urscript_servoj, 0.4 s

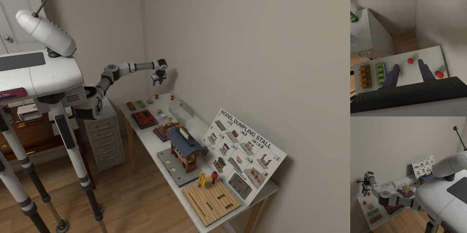R joints -56 101 97 66 105 92 83, 833 354 147, 2 47 -88, 100 -3 0, 50. Torso joints 599. Base. Camera 149 -1018 862, 44 70 -56, 85 -53 1
servoj([-0.9709, 1.7705, 1.6960, 1.1448, 1.8248, 1.6019, 1.4449])
rq_move(140)
set_torso([0.599])
set_base([0.000, 0.000, 0.0000])

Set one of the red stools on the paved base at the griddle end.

servoj([-0.9671, 1.7086, 1.7406, 1.1675, 1.8621, 1.5494, 1.3938])
set_base([0.000, 0.001, 0.0000])
